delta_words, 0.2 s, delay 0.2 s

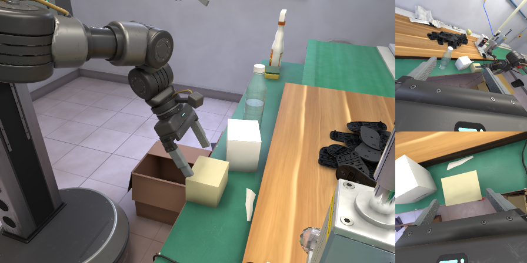R 6 422 571, 48 86 -17, -33 0 -94, 110. L -12 147 1044, 61 34 -72, -68 -24 -69, 110. Camera 521, 1 53 85, 100 -2 0

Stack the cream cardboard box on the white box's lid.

R right 25 down 49 near 10 tipaway 0 L near 1
